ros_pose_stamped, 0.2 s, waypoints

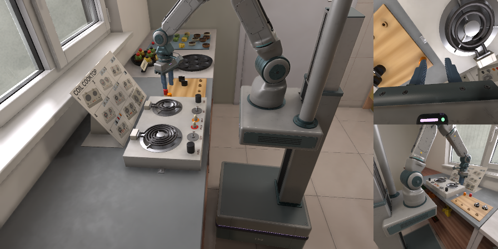R 510 -12 120, 0 0 -100, 43 90 0, 36. Base. Camera 214 989 668, 17 -78 -60, -98 -18 -4
pose: {position: {x: 0.5097, y: -0.0122, z: 0.1203}, orientation: {x: -0.220, y: -0.976, z: -0.002, w: 0.001}}
gripper: {position: 0.0364}
base: {forward: 0.0000, left: 0.0000, turn_left: 0.000}

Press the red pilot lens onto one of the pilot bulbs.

pose: {position: {x: 0.5350, y: -0.0668, z: 0.1092}, orientation: {x: -0.082, y: -0.997, z: -0.002, w: 0.001}}
